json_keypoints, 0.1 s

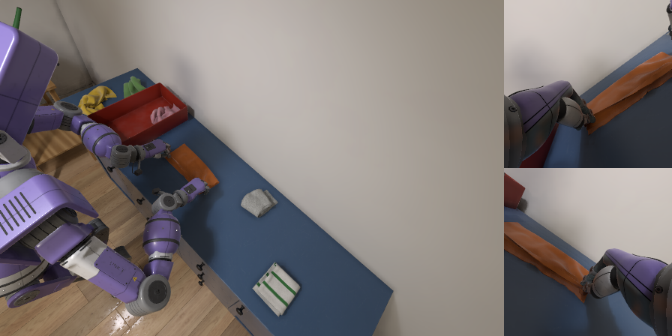R 504 -232 20, 43 0 -90, 90 -1 43, 0, tips 16 48 122, 24 52 126, 6 50 126, -13 47 121. L 509 -2 21, 43 -3 -90, -90 7 -43, 0, tips 12 -51 122, 21 -46 124, 1 -53 127, -12 -47 122. Base. Camera 180 -614 1000, 49 26 -83, 67 -73 16
{"right": {"points": [451.8, -231.9, 128.5, 494.5, -232.3, 15.9, 512.6, -232.4, 24.6], "thumb": [16.1, 48.5, 122.4], "index": [23.8, 51.8, 126.2], "middle": [5.9, 49.8, 126.1], "ring": [-12.8, 47.4, 121.4]}, "left": {"points": [457.1, 1.6, 129.1, 499.7, -1.5, 16.5, 517.7, -2.9, 25.1], "thumb": [12.0, -51.0, 122.1], "index": [21.2, -45.7, 124.0], "middle": [0.5, -53.4, 126.9], "ring": [-12.4, -47.2, 121.8]}, "base": [0.0, 0.0, 0.000]}

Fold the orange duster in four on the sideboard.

{"right": {"points": [440.2, -232.6, 125.2, 490.7, -233.9, 15.8, 508.1, -233.9, 25.7], "thumb": [19.2, 76.4, 106.2], "index": [18.0, 27.7, 114.5], "middle": [4.9, 37.6, 119.1], "ring": [-12.8, 48.2, 121.9]}, "left": {"points": [445.9, 3.9, 125.8, 496.1, -0.1, 16.4, 513.5, -1.4, 26.3], "thumb": [18.9, -78.1, 106.9], "index": [18.4, -27.8, 114.1], "middle": [4.7, -39.6, 119.6], "ring": [-12.4, -48.0, 121.8]}}
